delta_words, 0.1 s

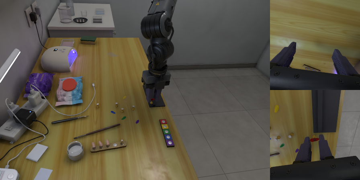R 104 482 552, 0 100 0, 95 0 31, 23. L 71 424 51, -12 99 -2, 16 0 -99, 94. Base. Camera 540, 4 63 78, 100 -7 0

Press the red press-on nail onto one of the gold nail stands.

R right 26 near 47 ccw 13 close 6 L right 0 B500500500
